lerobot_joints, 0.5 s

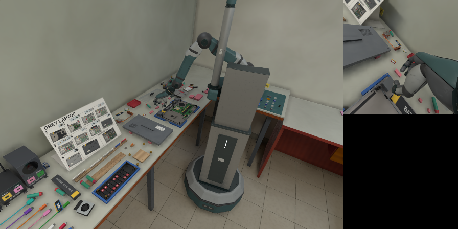R joints -101 55 106 -19 8, -71 557 895, -9 1 -100, -8 100 2, 18, tips 18 25 113, 17 71 112, 6 45 81. Torso joints 771. Base. Camera -1257 81 1737, 77 24 -58, 34 -94 5
{"j1.pos": -101.3, "j2.pos": 54.6, "j3.pos": 105.9, "j4.pos": -18.7, "j5.pos": 8.1, "grip.pos": 18, "thumb_x.pos": 18.0, "thumb_y.pos": 25.2, "thumb_z.pos": 113.5, "index_x.pos": 16.9, "index_y.pos": 70.9, "index_z.pos": 112.2, "middle_x.pos": 6.0, "middle_y.pos": 44.7, "middle_z.pos": 81.1, "t1.pos": 771.1, "forward.pos": 0.0, "left.pos": 0.0, "turn_left.pos": 0.0}

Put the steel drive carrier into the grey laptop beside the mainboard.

{"j1.pos": -101.2, "j2.pos": 54.6, "j3.pos": 105.9, "j4.pos": -18.8, "j5.pos": 8.1, "grip.pos": 100, "thumb_x.pos": 15.1, "thumb_y.pos": -36.0, "thumb_z.pos": 106.8, "index_x.pos": 21.4, "index_y.pos": 129.5, "index_z.pos": 106.7, "middle_x.pos": 4.1, "middle_y.pos": 128.3, "middle_z.pos": 108.9, "t1.pos": 771.1, "forward.pos": 0.0, "left.pos": 0.0, "turn_left.pos": 0.0}
